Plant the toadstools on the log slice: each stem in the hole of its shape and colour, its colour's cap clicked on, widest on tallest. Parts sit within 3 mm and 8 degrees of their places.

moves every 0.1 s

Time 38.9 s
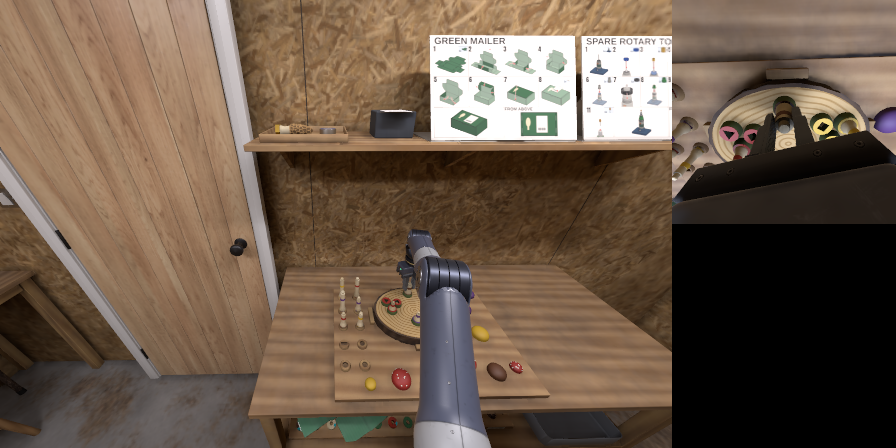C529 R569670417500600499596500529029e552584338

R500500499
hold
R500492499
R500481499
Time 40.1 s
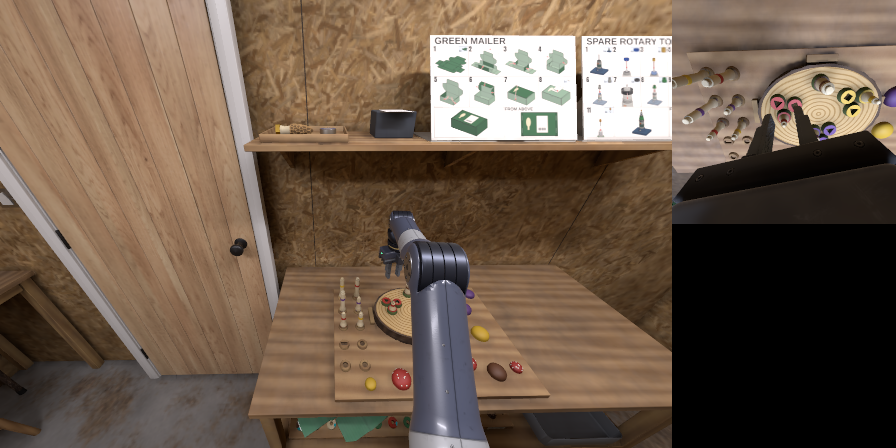C529 R547648411500600500596500529030e541568330

R451510487
R454513487
R455517487
R456521488
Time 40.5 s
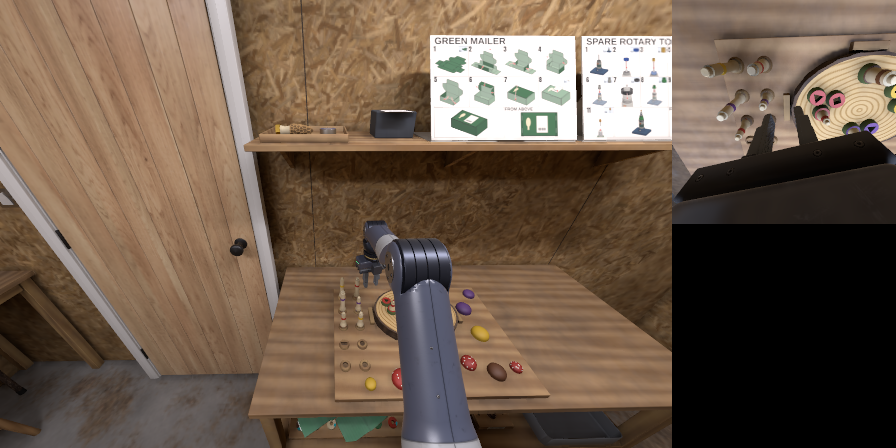C529 R526655406500600500596500529030e531564327

R466523490
R480523493
R491517496
hold
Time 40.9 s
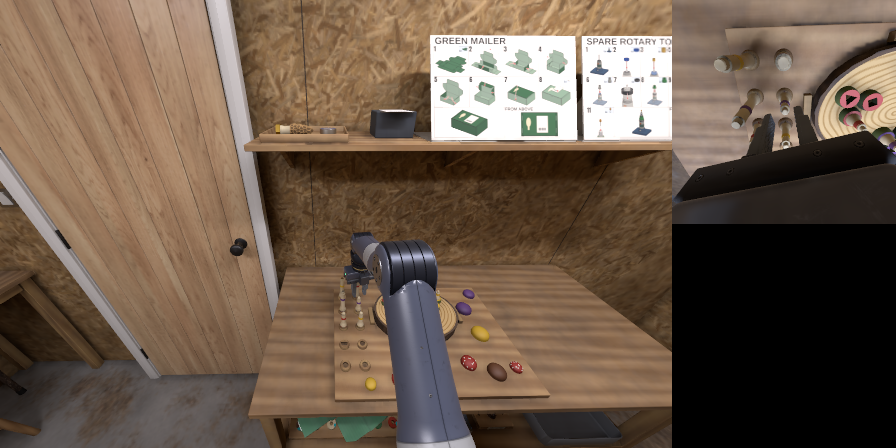C529 R518664404500600499596500529030e526566328

R500501499
hold
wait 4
R501498499
hold
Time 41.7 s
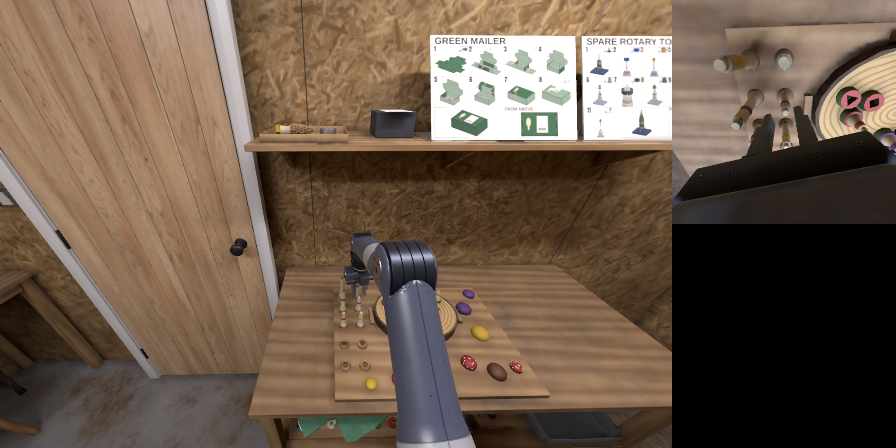C529 R518664404500600499596500529030e526566328

hold
R501499499
hold
R501501499
R501511499
R501521499
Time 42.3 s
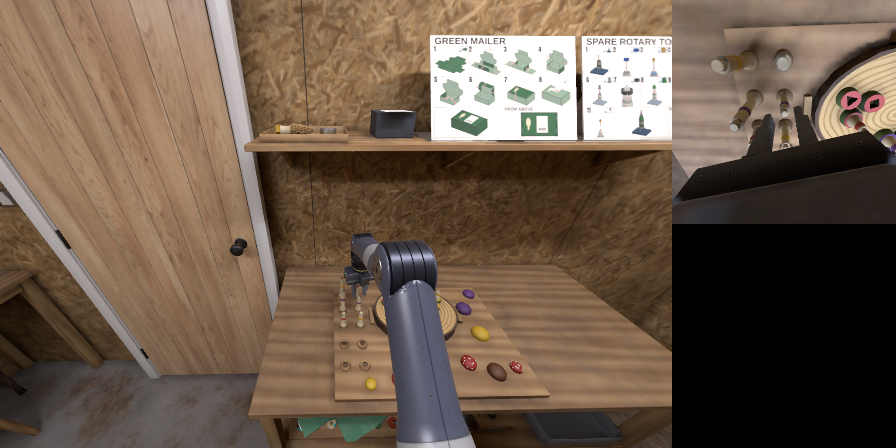C529 R518666404500600500596500529030e526567329

R502523498
R502518498
R501509499
hold
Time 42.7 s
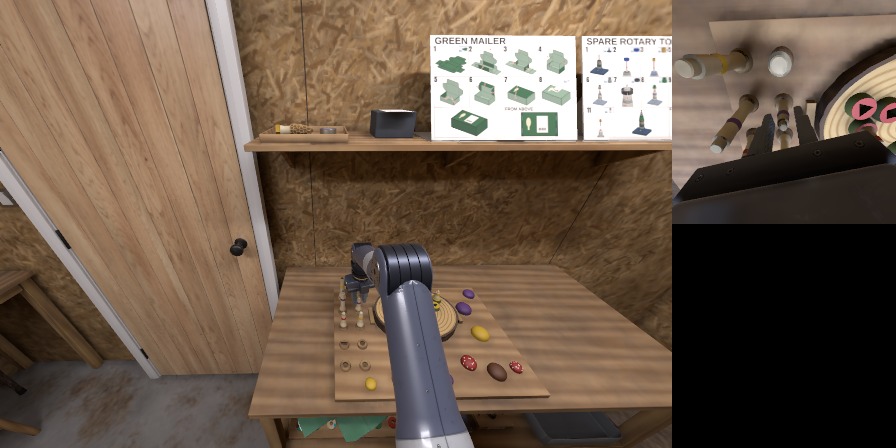C529 R518674403500600499596500529030e526570331

hold
R500499499500500500470
hold
hold
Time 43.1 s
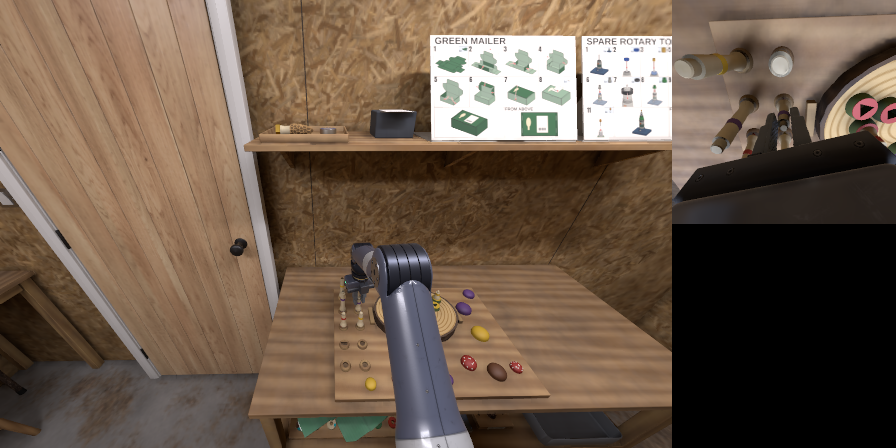C529 R518674403500600499596500529016e526570331

hold
hold
hold
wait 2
R501486499
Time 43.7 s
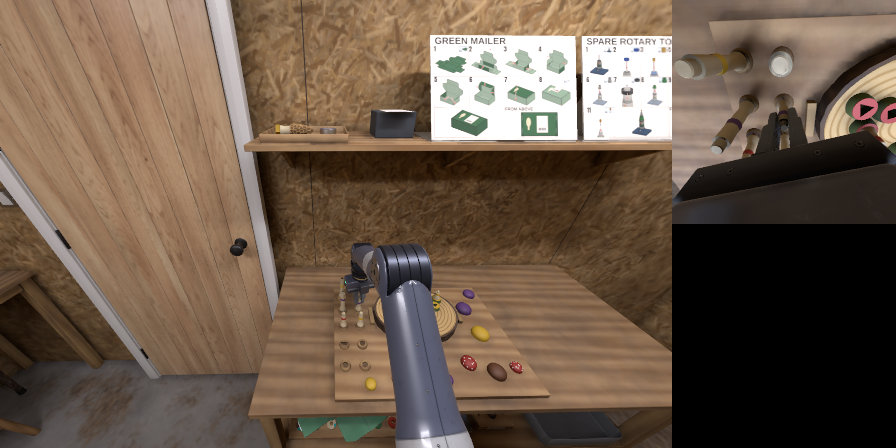C529 R518674403500600499596500529014e526570331

R503473498500501500500
R513464495500506500500
R525463492500512500500
R533468490500516500500
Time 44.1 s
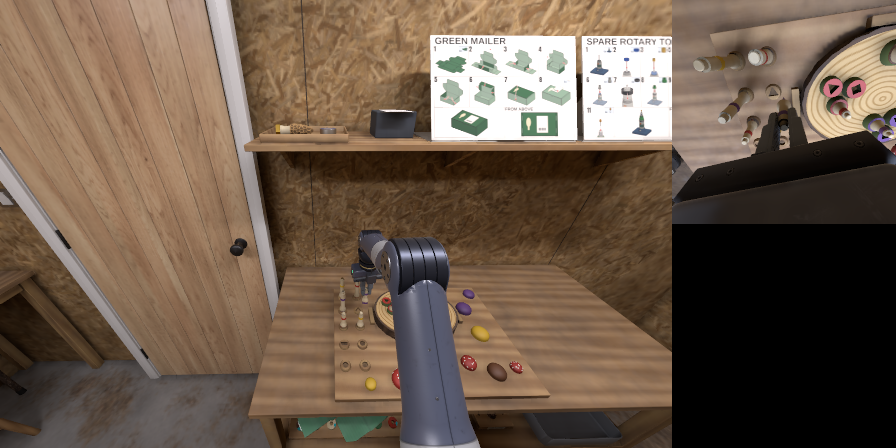C529 R526658401500600500599500517014e529563326

R536475489500517500500
R539480489500518500500
R541483488500518499500
R542486487500518499500
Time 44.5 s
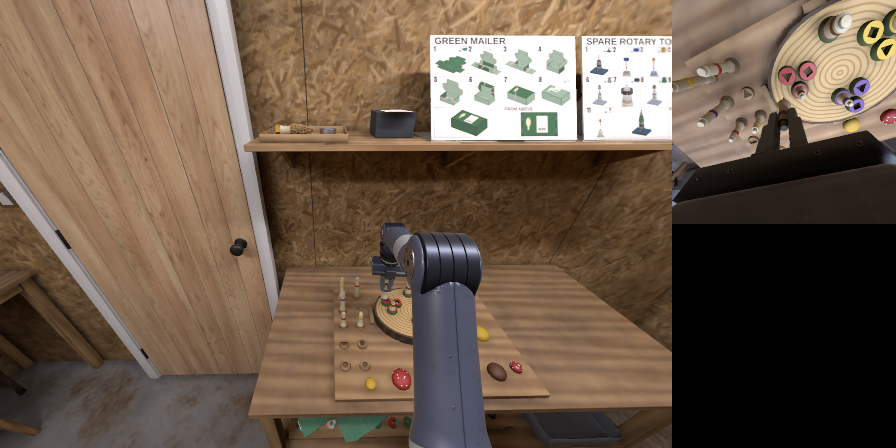C529 R543650397500600500599500489014e537557320

R542488487500519500500
R542491487500518500500
R543494487499518500500
R543498487500518500500
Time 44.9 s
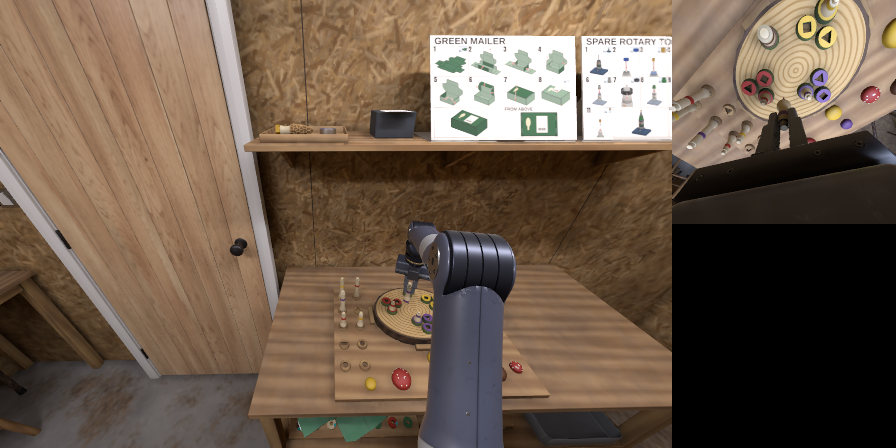C529 R562647391499600499592500462014e545554316

R542503487500518499500
R540512488500518499500
R535520490500516500500
R523525493500511500500
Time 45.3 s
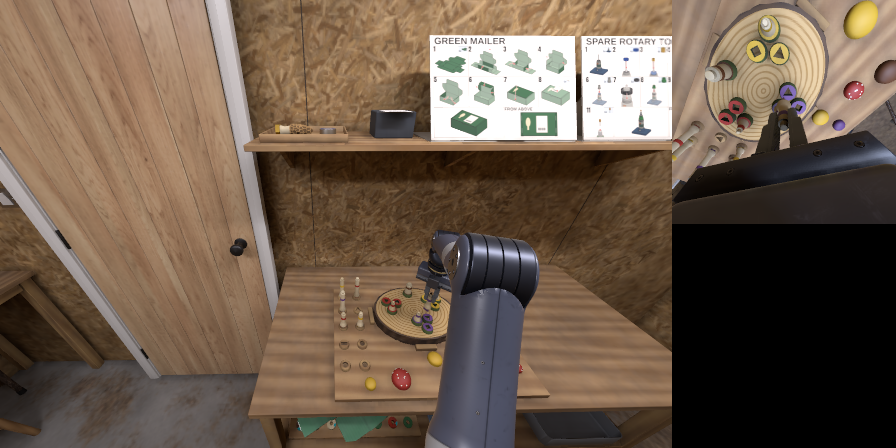C529 R578653387499600499580500440014e553555315

R510524496
R503515498500501499500
hold
hold
hold
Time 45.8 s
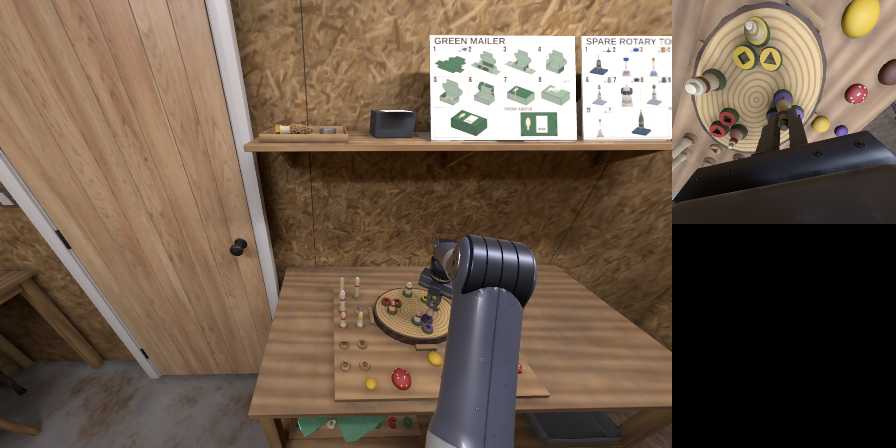C529 R579659386500600499578499438014e555558317

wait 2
R499501500
R499504501
R499507500
R500508499
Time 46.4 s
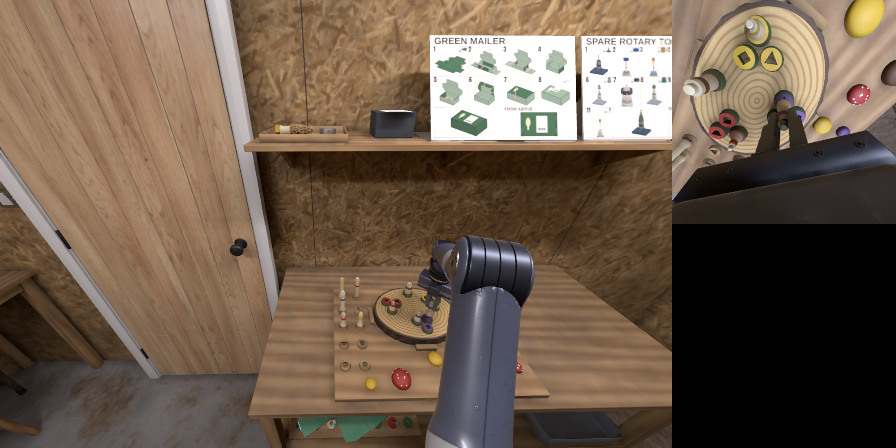C529 R579661386500600499578499438014e555558318

R500510499
R500511499
R500507499
R500502499
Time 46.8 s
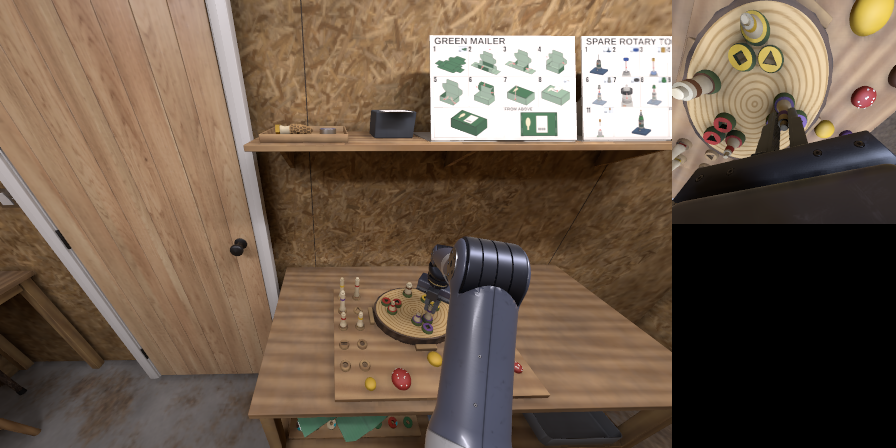C529 R579665386500600499578499438014e555560319

hold
hold
R500501499500500500511
hold
hold
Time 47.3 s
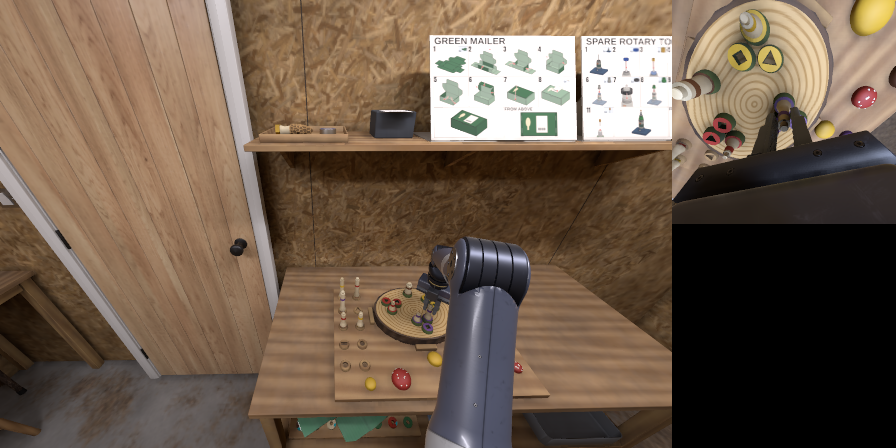C529 R579665386500600499578499438025e555560319

hold
R500491500
R500478500
R499465499
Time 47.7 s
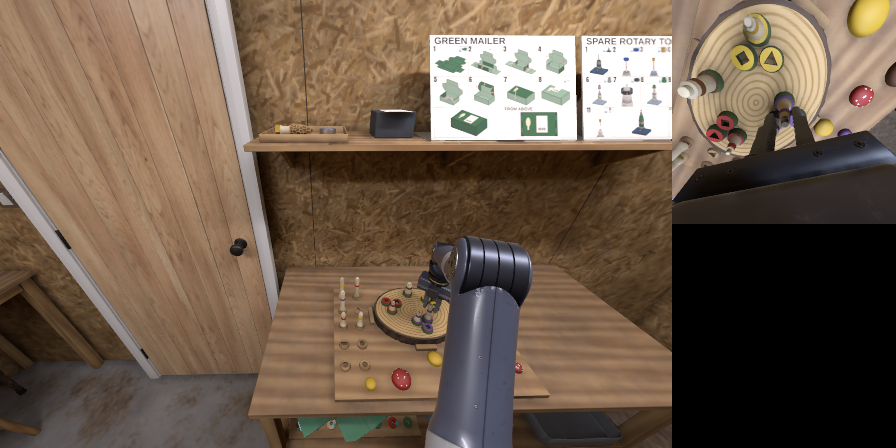C529 R579661387500600499578499438025e555559318

R498453498
R486456498500500500506
R466474499
R451490499
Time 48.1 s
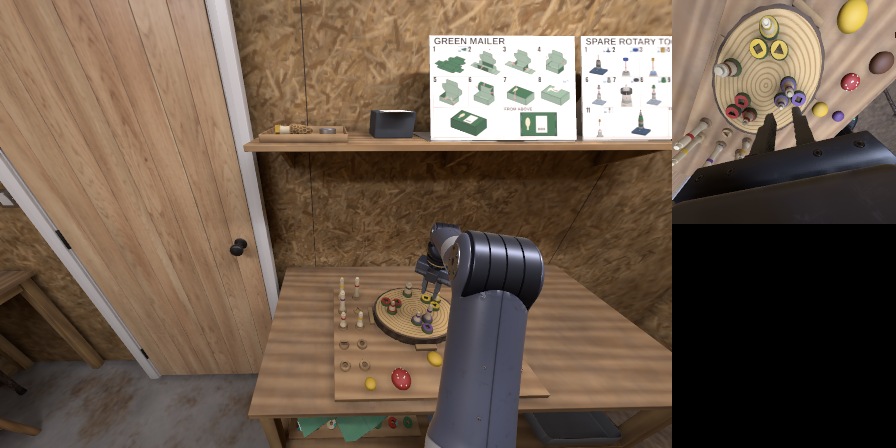C529 R572645387500600500578500438025e549552312

R447501499
R446507499
R446511499
R448514499
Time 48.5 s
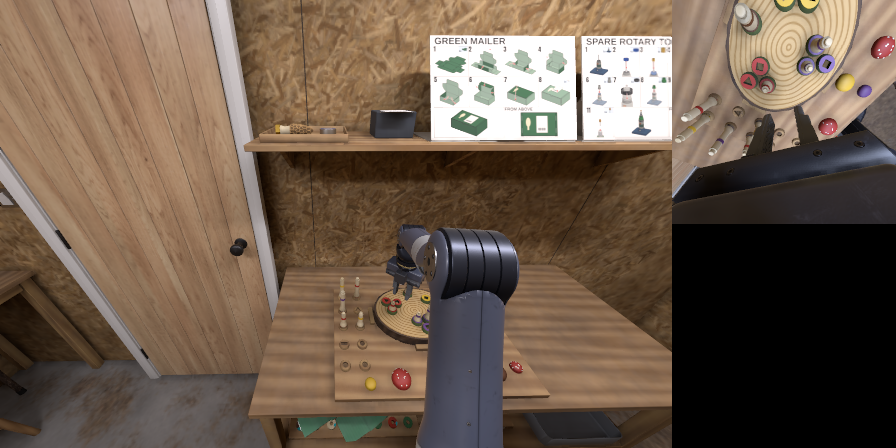C529 R548647386501600499578499438031e540550311

R448516499501500501500
R450519499
R452523498500500501500
R461525499
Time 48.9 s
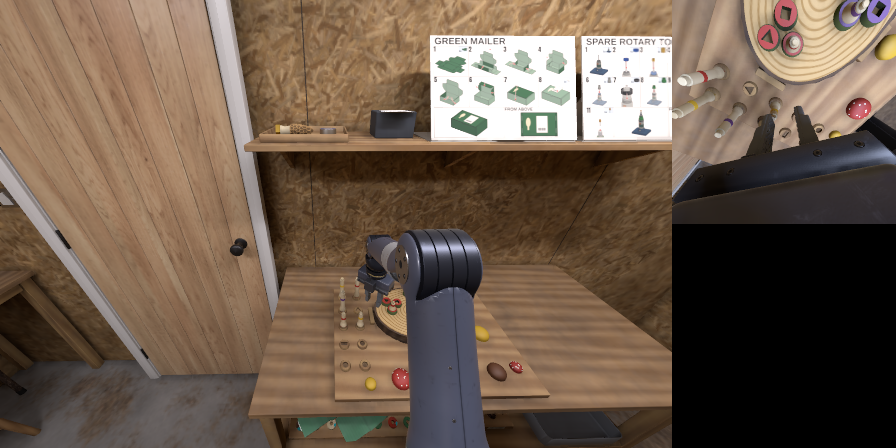C529 R525656386500600500578500438031e530552314

R475525499
R488518499
R496508499
hold
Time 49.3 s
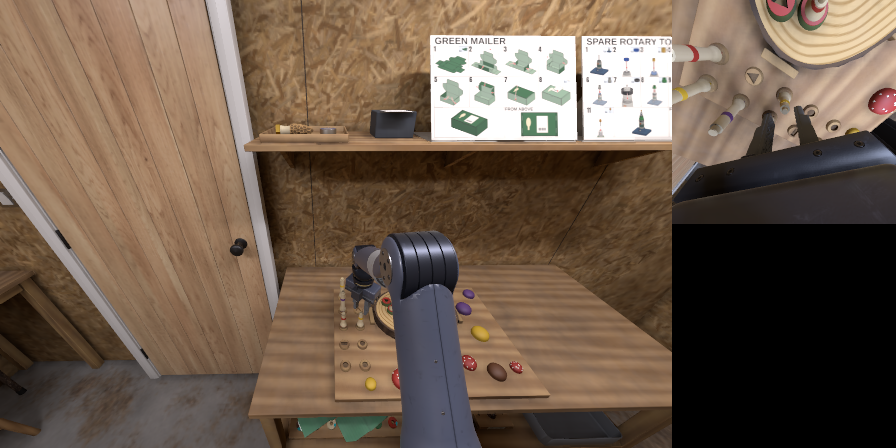C529 R518664386500600500578500438031e527555318

hold
hold
hold
R501510499
R502521499
